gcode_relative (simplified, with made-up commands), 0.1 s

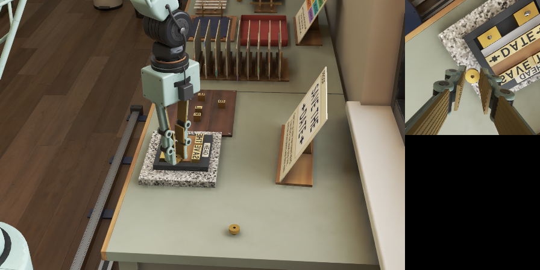R 458 -360 83, -1 -1 -100, 81 -59 0, 25. Base. Camera -830 -664 923, 84 15 -51, 17 -99 -2

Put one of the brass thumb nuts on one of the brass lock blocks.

G91 G1 X14.9 Y8.0 Z1.4 A-0.2 B0.0 C9.1 S16.7
